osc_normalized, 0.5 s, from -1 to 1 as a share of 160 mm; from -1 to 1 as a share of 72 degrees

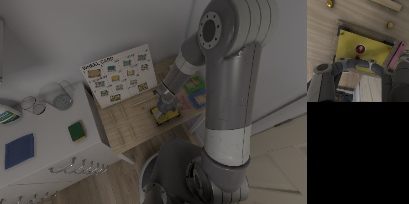R 358 233 47, 0 0 -100, 88 -47 0, 0, tips 0 -14 157, 30 120 161, 0 9 157, -30 119 162. Base. Head 20 62. Camera 0 179 860, 44 16 -88, 35 -94 0

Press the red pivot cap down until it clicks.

[0.000, 0.001, -0.037, 0.000, 0.000, 0.000, 0.97, 0.000, 0.011, 0.003, 0.000, -0.007, 0.008, 0.000, 0.003, 0.002, 0.000, 0.002, 0.004, 0.000, 0.000, 0.000, 0.000, 0.000]
